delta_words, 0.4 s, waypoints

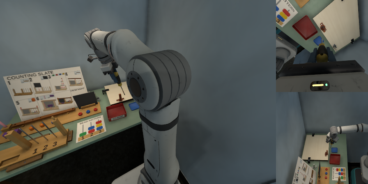R -132 257 506, 23 95 22, 5 -23 97, 31. Base. Camera 515, 0 58 82, 100 0 0

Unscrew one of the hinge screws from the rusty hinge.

R left 52 up 25 away 51 tipnear 3 cw 27 tipleft 12 close 31 B500500500
